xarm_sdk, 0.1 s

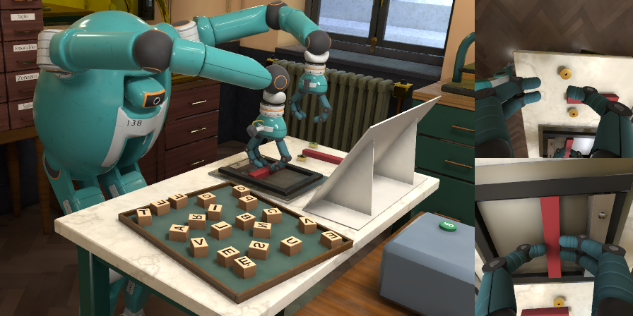R 568 25 22, 0 -1 -100, -100 3 0, 16, tips 0 -18 130, 12 15 131, -12 15 131. L 509 327 80, -1 0 -100, 100 -2 -1, 35, tips 0 26 130, 12 -26 131, -12 -26 131. Base. Camera 1274 -1071 523, -55 76 -34, 79 61 6
right.set_servo_cartesian([567.7, 24.9, 21.5, -179.9, -0.4, -92.0])
right.set_gripper_position(110)
right.move_thumb(0.0, -18.3, 129.9)
right.move_index(11.5, 15.0, 130.9)
right.move_middle(-11.5, 15.1, 130.7)
left.set_servo_cartesian([508.5, 327.3, 79.9, -179.4, -0.1, 88.7])
left.set_gripper_position(237)
left.move_thumb(0.0, 26.4, 129.7)
left.move_index(11.5, -25.9, 131.2)
left.move_middle(-11.5, -25.9, 131.2)
base.move(0.0, 0.0, 0.0)

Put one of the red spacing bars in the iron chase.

right.set_servo_cartesian([567.6, 24.6, 21.0, -179.8, -0.4, -92.0])
right.set_gripper_position(11)
right.move_thumb(0.0, -12.9, 126.4)
right.move_index(11.5, 11.0, 128.9)
right.move_middle(-11.5, 11.1, 128.7)
left.set_servo_cartesian([508.4, 327.3, 80.0, -179.4, -0.1, 88.7])
left.set_gripper_position(238)
left.move_thumb(0.0, 26.9, 129.7)
left.move_index(11.5, -26.0, 131.1)
left.move_middle(-11.5, -26.0, 131.1)
